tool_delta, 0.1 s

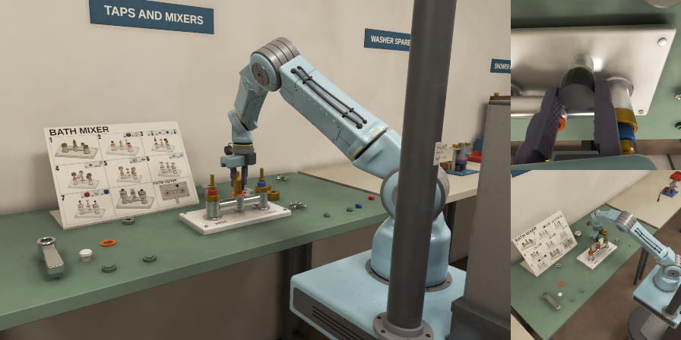R -36 301 1224, 0 100 0, 70 0 72, 32. Base. Camera 397, 0 21 98, 100 -1 0

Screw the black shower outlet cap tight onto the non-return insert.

R493497500500500557468 B500500500
